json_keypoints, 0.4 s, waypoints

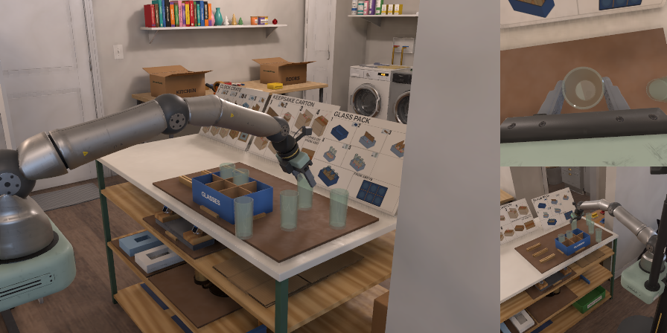R 881 -41 107, 55 -3 -84, -5 -100 0, 55. Base. Camera -97 -1024 614, 58 75 -32, 79 -61 -1
{"arm": {"points": [815.4, -38.2, 207.6, 882.9, -3.8, 107.3, 879.2, -78.7, 107.1]}, "base": [0.0, 0.0, 0.000]}

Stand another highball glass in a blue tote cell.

{"arm": {"points": [815.2, -37.4, 224.6, 882.5, -8.5, 124.2, 879.3, -72.4, 124.1]}}
